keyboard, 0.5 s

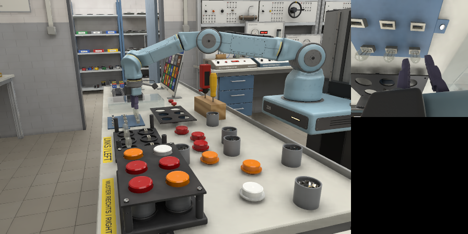R -184 279 1140, 0 100 1, -50 -1 86, 27. Base. Camera 335, -1 28 96, 100 3 0

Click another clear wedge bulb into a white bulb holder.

> f17 w1 x1
